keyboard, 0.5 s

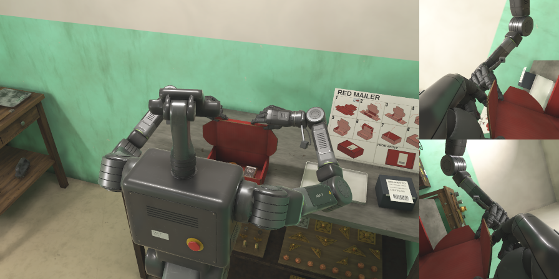R 175 869 1252, -53 63 57, -83 -54 -17, 31, tips 15 15 125, 15 79 126, 6 44 75, -10 40 66, -21 39 60. L 23 869 1304, 77 63 11, -54 54 64, 30, tips 15 -16 125, 15 -79 126, 6 -43 74, -10 -40 67, -22 -39 60. Base. Camera 1944, -2 60 80, 100 3 0

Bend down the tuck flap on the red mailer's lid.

R> a5 f17 s3 i18 e5 l13 z2 thumb 0 -1 0 L> d2 f18 s6 i23 q6 l1 z4 thumb -1 3 0
